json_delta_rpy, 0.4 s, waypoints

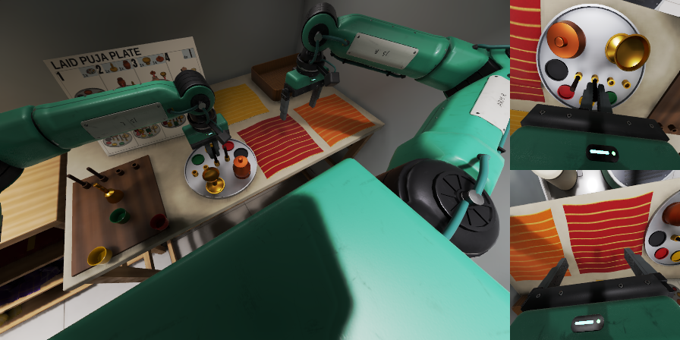R 430 -399 907, 0 0 -100, 0 100 0, 110. L 470 -106 832, 0 0 -100, 1 100 0, 9. Base. Head -32 57. Camera 114 -39 1260, 46 -28 -84, -53 -85 0

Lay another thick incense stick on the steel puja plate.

{"right": {"position": {"x": 0.1, "y": -0.1, "z": -0.1}}, "left": {"position": {"x": 0.2, "y": 0.6, "z": -3.5}, "grip": 0.06}, "base": {"forward": 0.1, "left": 0.1, "turn_left": 0.0}}
